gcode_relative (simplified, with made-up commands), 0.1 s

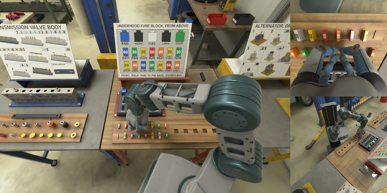R 219 356 45, 0 0 -100, 26 96 0, 12, tips 0 -16 156, 16 0 156, 0 16 156, -16 0 156. Base. Head 29 54. Camera 4 199 676, 51 28 -81, 48 -88 0

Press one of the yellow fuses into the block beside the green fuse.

G91 G1 X1.3 Y0.8 Z11.6 A0.0 B0.0 C0.0 S0.1
